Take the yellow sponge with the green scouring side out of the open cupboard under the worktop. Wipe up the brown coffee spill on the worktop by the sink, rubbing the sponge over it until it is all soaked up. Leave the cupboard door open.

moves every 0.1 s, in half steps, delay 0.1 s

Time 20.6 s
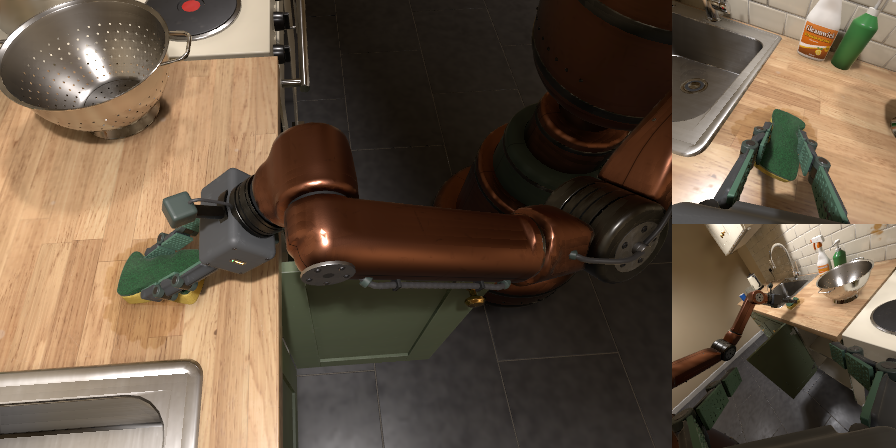C561 R530577441467543416414523546138e580591566 L442628303424564491488500599043e575614309

L429506530
L429506490
L446508455
L467508429
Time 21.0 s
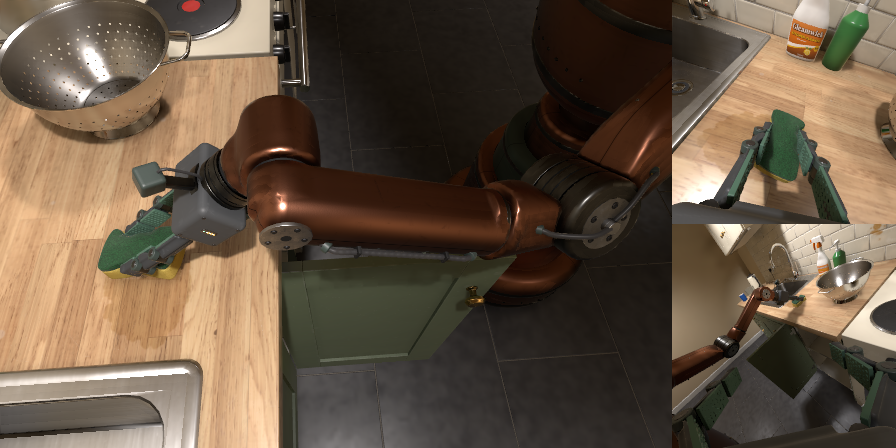C561 R530577441467543416414523546138e580591566 L433627310424565491488500599043e567609315

L490508412
L509508405
L530506410
L550506422
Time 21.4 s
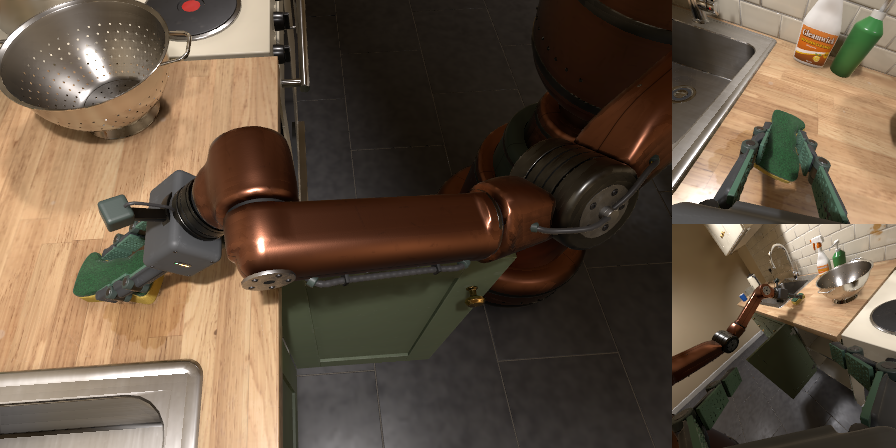C561 R530577441467543416414523546138e581591566 L429628300424565492489500599043e564604314

L567508455
L575508489
L560508531
L541508560
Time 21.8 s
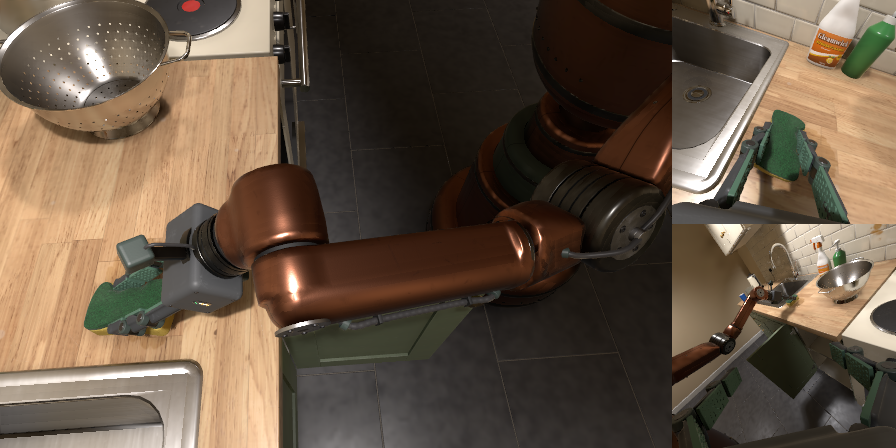C561 R530577441467543416414523546138e580591566 L436627291424564491488500599043e571606307

L530510583
L529510591
L536508593
L545508590
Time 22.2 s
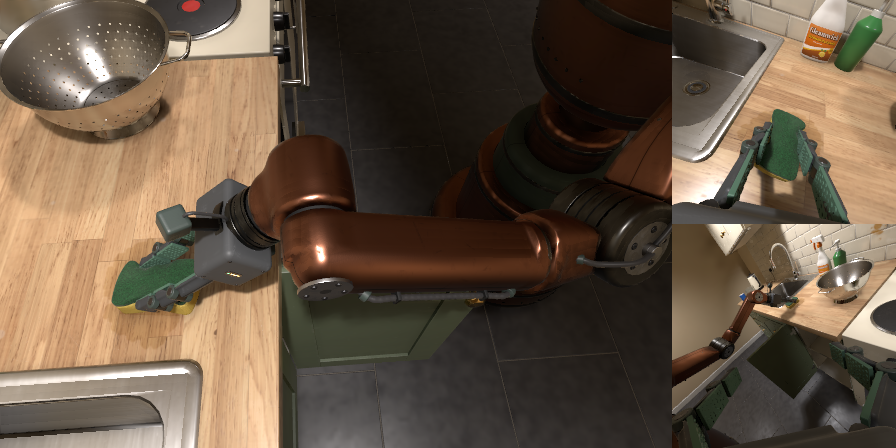C561 R530577441467543416414523546138e580591566 L442627300424564490488500599043e576612306

L549508589
L552508586
L547508574
L538508563
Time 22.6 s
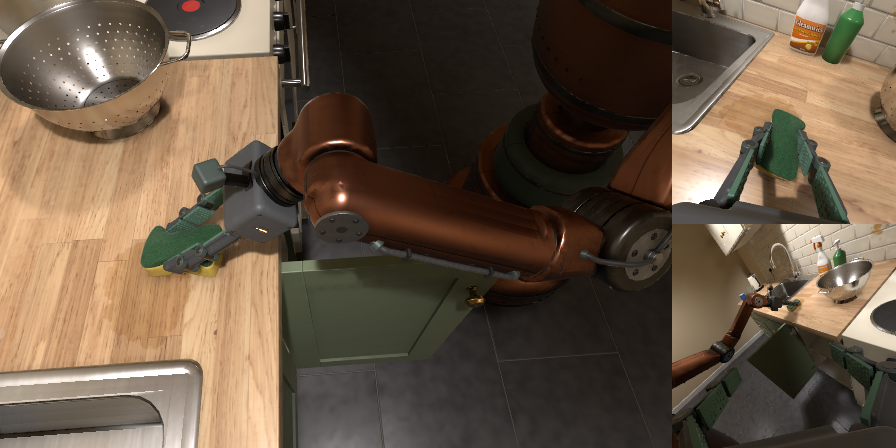C561 R530577441467543416414523546138e580591566 L449627312424564490488500599043e580616306

L526508541
hold
L508508514
L504508507
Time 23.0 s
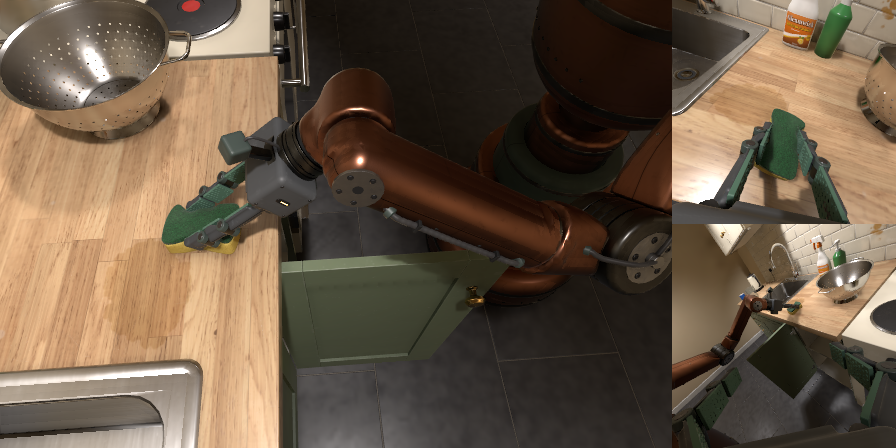C561 R530577441467543416414523546138e580591566 L453627320424564490488500599043e582618306

hold
hold
L501502504501500499536
L503498503
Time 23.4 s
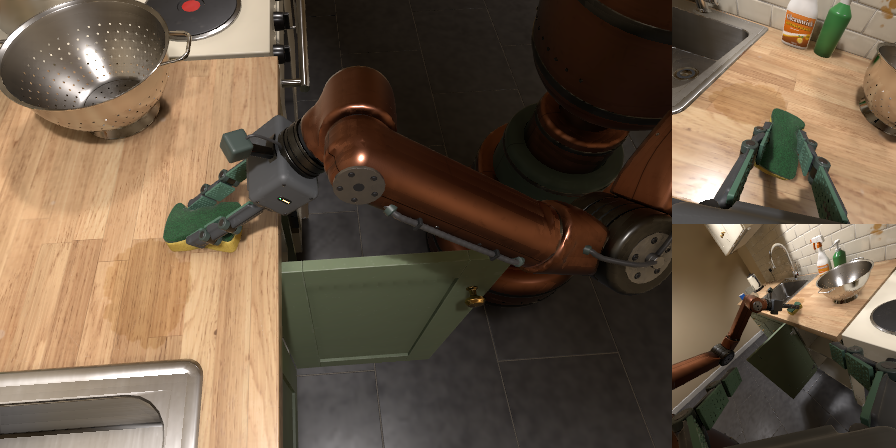C561 R530577441467543416414523546138e580591566 L453628320424564491488500599043e582619306

hold
L503496503
L506484503
L511466503
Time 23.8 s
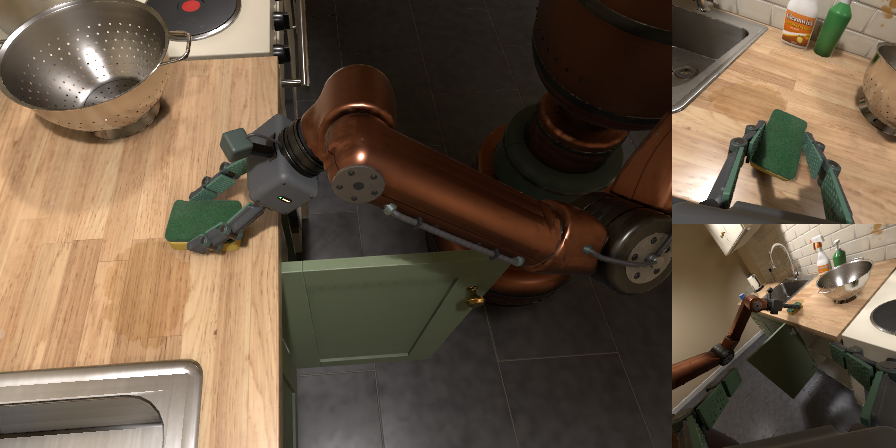C561 R530577441467543416414523546138e580591566 L454627321424565491488500599067e582618306

L520444503
L528426503500500503503
L540412504498500507500e510482479
L549404505498502513506e520488475
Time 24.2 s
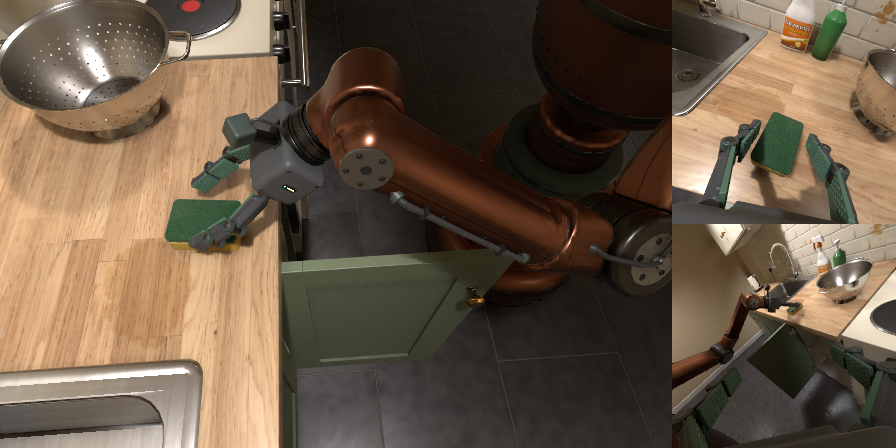C561 R530577441467543416414523546138e580591566 L456621321424564491488500599079e582616304

L556404507497502517500e530494474
L558408505498500518500
L549424505498500516500
L538442505498500513500
